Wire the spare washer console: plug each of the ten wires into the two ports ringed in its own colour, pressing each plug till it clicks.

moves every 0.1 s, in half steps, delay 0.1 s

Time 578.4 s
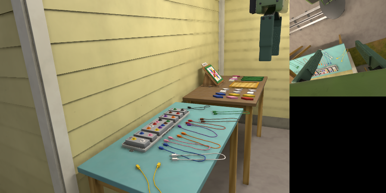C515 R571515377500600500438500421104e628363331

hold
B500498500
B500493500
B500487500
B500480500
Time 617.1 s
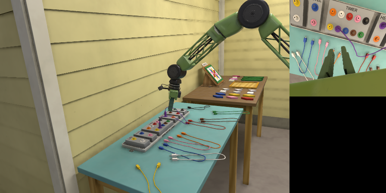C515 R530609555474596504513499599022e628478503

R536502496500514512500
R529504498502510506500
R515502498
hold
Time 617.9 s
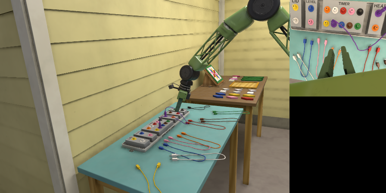C515 R537609554467594508523500597022e633475502

R501500502 B500477500
B500464499
B500454499
B500447499
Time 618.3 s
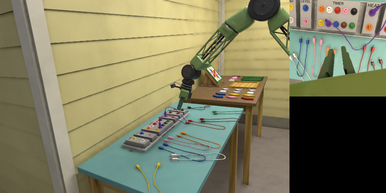C515 R544609564467594508523499597022e641475514

B500444499
B500444499
B500447500
B500453500
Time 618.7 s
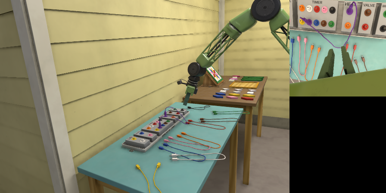C515 R557609585467594508523500597022e654475535

B500463499
B500475499
B500488500
hold
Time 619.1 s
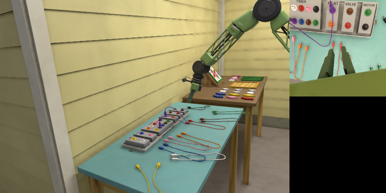C515 R565609598467594508523500597022e661475545

hold
hold
hold
hold
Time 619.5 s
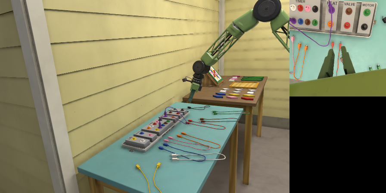C515 R565609597467594508523500597022e660475545

R511506491502508506504
R521514484503518512500
R523522483506528517500
R517534489509534522500
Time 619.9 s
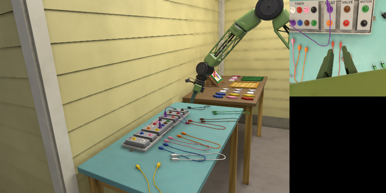C515 R569612595461591515535500594026e662472543

R514540491511536524500
R510542496512536526500
R506544501513536525500
R505544504516534521500
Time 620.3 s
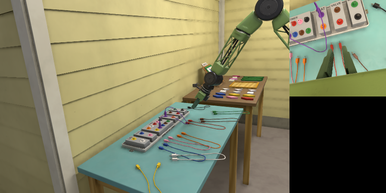C515 R571621594451580535559501581026e658475540

R500542504516530518500
R500540504514524515500
R501542502510514508500
R501542502504508502500
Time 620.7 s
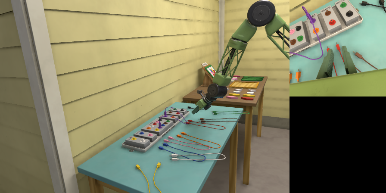C515 R571630595451571551572500569026e647482540

R501528502
R500508500
hold
hold
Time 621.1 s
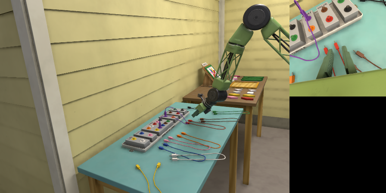C515 R571634595452570552574500568026e645484541

hold
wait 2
R485514510
R471528521500498500500
R466540524
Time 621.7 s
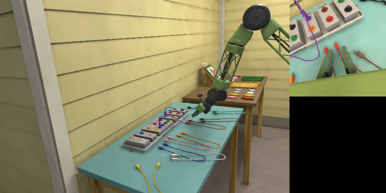C515 R569636596452571552573500568026e642487543

R472536520
R482534513
R492524510500500500500
R498512504
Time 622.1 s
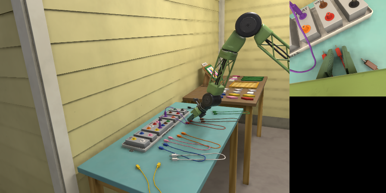C515 R564644600452571552573500568026e636493547

hold
R500502500500500500474
hold
hold
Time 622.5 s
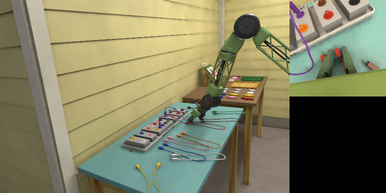C515 R564644600452571552573500568021e636494547

hold
hold
hold
hold
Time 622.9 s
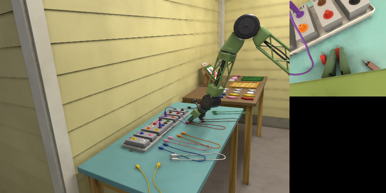C515 R564645600452571552573500568011e636494547

hold
R497470502500498500500
R493444504498494501500
R495440503491484494500
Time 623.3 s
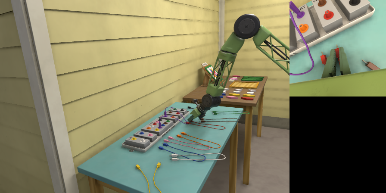C515 R563640601451571551572500569011e640490546

R492458503485474484500
R494466499482470476500
R496468498482470476500
R496476498486472478500
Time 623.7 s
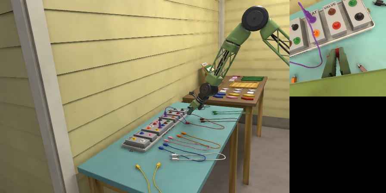C515 R562631601453582534558500582011e649483548

R498482501491478482500
R496482500494482483500
R496480500493478478500
R495478503492472472500
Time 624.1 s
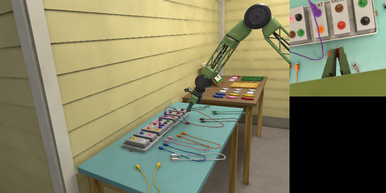C515 R562627601461590520543499590011e651482549

R493476504491468468500
R492476505495468465500
R490478511497468462500
R490482514499470461500
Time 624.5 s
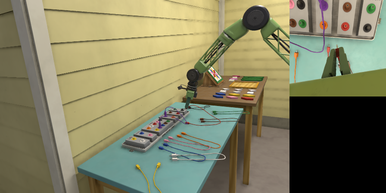C515 R560621602481598508520496598011e647486551

R488484515498472459500
R487484517499474458500
R485490521503476456500
R487492520503480453500
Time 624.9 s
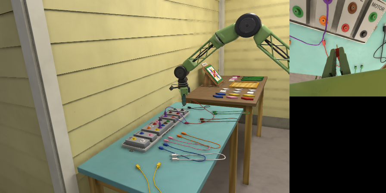C515 R557617606511599506497495600011e635497553

R485494521503482453500
R486498523505484452500
R484500524505488452500
R482506523506494454500
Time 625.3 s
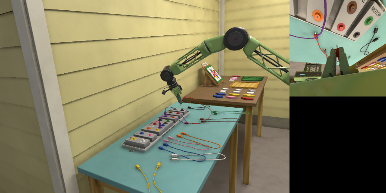C515 R554616611543589512482496598011e619516555

R483518525506496461500
R482536521504498469500
R488550515502500480500
R494556506500500488500
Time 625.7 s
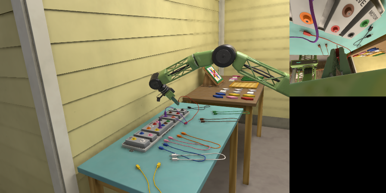C515 R550621616565575515479499598011e607537559

R500540500
R500522500499500498500
hold
hold
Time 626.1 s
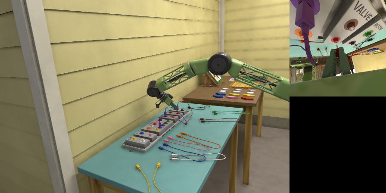C515 R550628616568572514479500598011e605542560

hold
hold
R500504500
R499508498
R499512498
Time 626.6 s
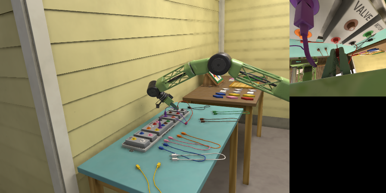C515 R550628616568572514479500598011e605542560

R500514500
R500516500
R500522500
R498528501
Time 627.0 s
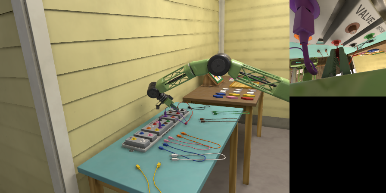C515 R551631616568572514479500598011e604543560

R498524501
R497526499
R497526499
R497528499
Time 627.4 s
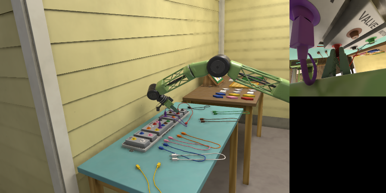C515 R551633616569571515479500598011e603545560

hold
hold
R498512501
R498498501
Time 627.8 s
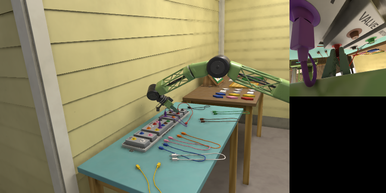C515 R551633616569571515479500598011e603545560

R497496499
R497494499
hold
hold
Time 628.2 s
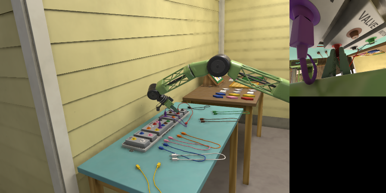C515 R551633616568572514479500598011e604544560

R500500500
hold
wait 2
R500500500500500500511
hold
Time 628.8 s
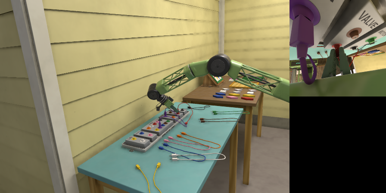C515 R551633616568572514479500598011e604543560

hold
hold
R494490499501500502500
R478466495503498508500
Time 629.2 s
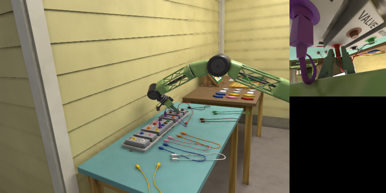C515 R550632616567573515479500598022e604543560

R469440492499496513500
R470424490487492520500
R479424492471486525500
R489434490455480531500
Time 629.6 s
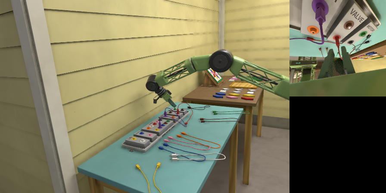C515 R544617614555583511473506596022e609533559

R499452484448476533500
R514464474443474534500
R524476463443474534500
R531490459444476535500
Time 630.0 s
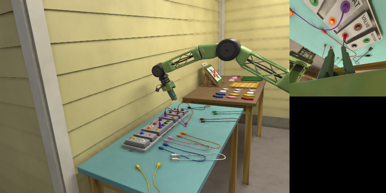C515 R546609609534593483450533580022e621519563

R534500457445476537500
R537506458447480540500
R535512459450484544500
R535516461452488544500
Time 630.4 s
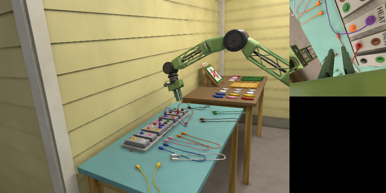C515 R553609599511587452427540556022e634509569

R532524465456492547500
R526536470461498551500
R519544478467504552500
R510550486474510552500
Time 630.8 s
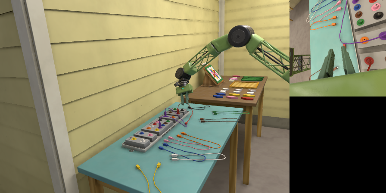C515 R559616593483569430414524544022e642506577

R506554494480512551500
R501554497487514544500
R498554501493514530500
R500548500495508515500
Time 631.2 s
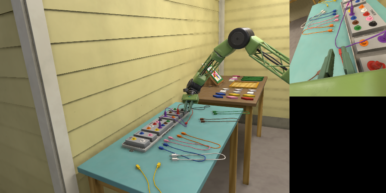C515 R559627592456552427414500551022e645510585

R500540500496504505500
R500524500
hold
hold
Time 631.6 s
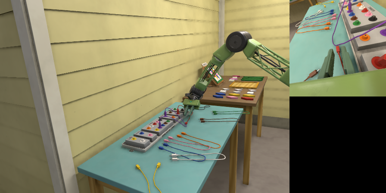C515 R559633592454550427415499553022e643514587

hold
hold
R491512482
R485526465
R483536461
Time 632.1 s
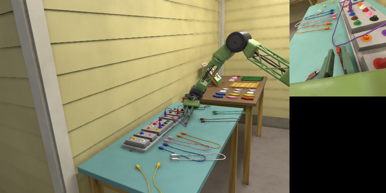C515 R557636588454550426415500553022e641515586

R488538470502502499500
R492534479
R495526489499500498500
R497514495
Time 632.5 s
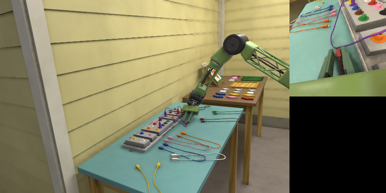C515 R555643583454550427415500553022e637518585

hold
R499500498500500500490
R498502501500500500478
R500500500
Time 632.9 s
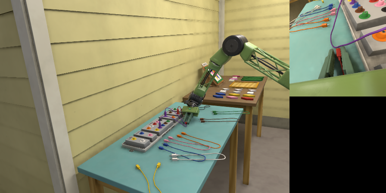C515 R555643583454550427415500553012e636519585

hold
hold
hold
hold
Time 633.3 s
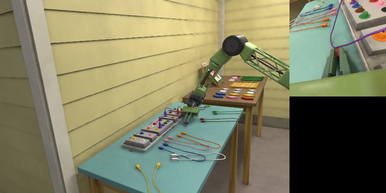C515 R555643583454550427415500553011e636519585

hold
R522480505500502500500
R542456511499504498500
R545422512502502499500
R529404508507496496500
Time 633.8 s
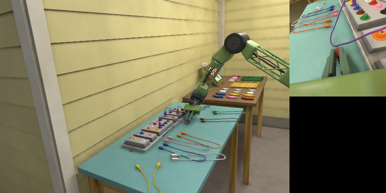C515 R561637585453550428417501555011e644510583

R517388501511488484500
R503390498517480470500
R482402495524478466500
R460418490528480466500
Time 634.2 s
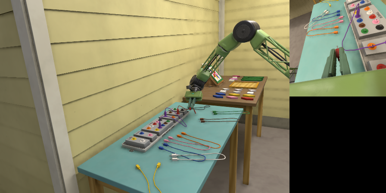C515 R563613585469564429412508547011e649496571

R437448486531482466500
R420478482532486468500
R413496482536492470500
R411498483539494473500
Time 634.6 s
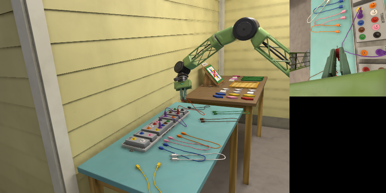C515 R549603582495583444411521539011e636500559

R410498481542498473500
R406502482546504476500
R407500483549508481500
R407500483551512484500
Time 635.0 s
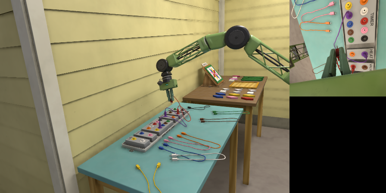C515 R529602579513596474416525548011e619511547

R405504485554516487500
R408516485556518491500
R425546491557520490500
R445574495555522486500
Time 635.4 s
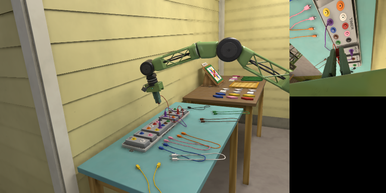C515 R509604576522597511425510565011e602528534

R471590499541516486500
R494592502525510487500
R504574502511506491500
R500560500501502494500
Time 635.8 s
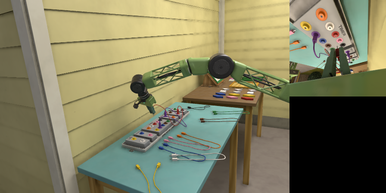C515 R504622576534588532433498574011e592544529

R502530499498500497500
hold
R500502500
hold
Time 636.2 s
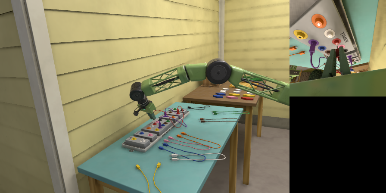C515 R504628576536588532433500574011e591547529

hold
R502506499
R502512499
R500514500
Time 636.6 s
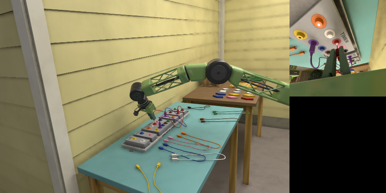C515 R504629576536588532433500574011e591547529

R500514500
R500516500
R500524500
R500532500
